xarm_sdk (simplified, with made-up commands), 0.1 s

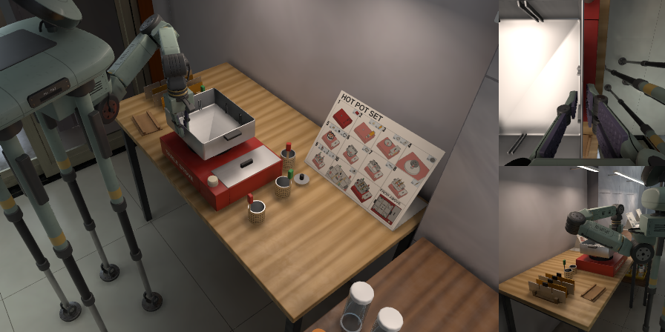R 343 -279 189, 0 0 -100, -95 32 0, 14. Base. Camera -475 -1104 1080, 61 41 -68, 56 -83 0
arm.set_servo_cartesian([343.4, -278.7, 189.0, -180.0, -0.3, -108.8])
arm.set_gripper_position(101)
base.move(0.0, 0.0, 0.0)

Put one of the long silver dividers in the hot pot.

arm.set_servo_cartesian([342.9, -278.2, 189.9, -179.8, -0.1, -108.7])
arm.set_gripper_position(127)
base.move(-0.1, -0.1, 0.0)
